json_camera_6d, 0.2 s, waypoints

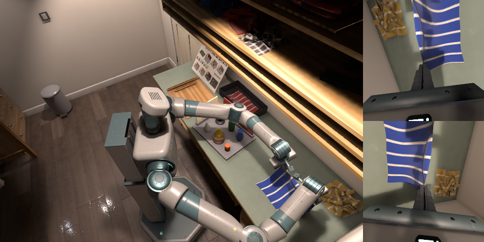R 652 404 1128, 41 51 76, 84 -53 -10, 2. L 578 264 1263, 41 51 75, -84 53 9, 2. Base. Camera 1318, -11 -65 -75
{"right": {"position": [0.652, 0.404, 1.128], "rotation": [-0.352, -0.676, 0.647, 0.841, -0.531, -0.098], "gripper": 0.002}, "left": {"position": [0.578, 0.264, 1.263], "rotation": [0.354, 0.672, -0.651, -0.840, 0.534, 0.094], "gripper": 0.002}, "base": [0.000, 0.000, 0.000]}

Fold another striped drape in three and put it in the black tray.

{"right": {"position": [0.657, 0.370, 1.112], "rotation": [-0.320, -0.692, 0.648, 0.792, -0.570, -0.218], "gripper": 0.002}, "left": {"position": [0.591, 0.227, 1.248], "rotation": [0.321, 0.687, -0.652, -0.791, 0.573, 0.214], "gripper": 0.004}, "base": [0.000, 0.000, 0.000]}
